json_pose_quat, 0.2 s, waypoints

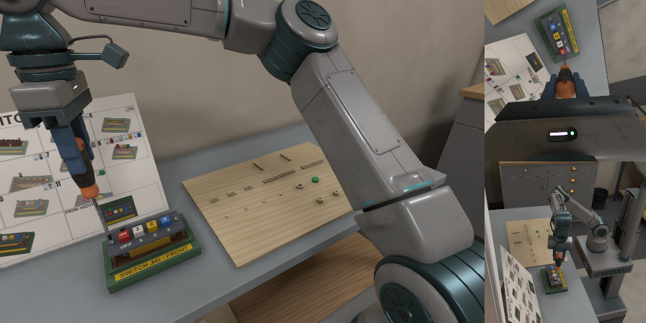R 436 334 1089, 1 2 -100, -96 29 0, 31. Camera 14 280 1270, 77 -41 -49, -49 -87 -4
{"arm": {"position": [0.436, 0.334, 1.089], "rotation": [0.010, -0.597, 0.802, 0.008], "gripper": 0.031}}

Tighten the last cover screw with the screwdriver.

{"arm": {"position": [0.436, 0.334, 1.090], "gripper": 0.022}}
